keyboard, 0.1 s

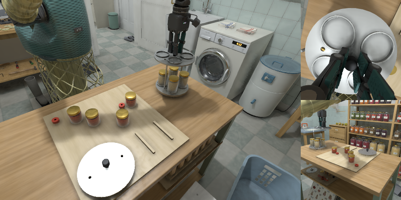R 124 299 710, 0 100 0, -73 0 -68, 21. Base. Camera 565, 2 65 76, 100 -3 0

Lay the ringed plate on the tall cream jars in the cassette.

> d7 f3 w19 x6
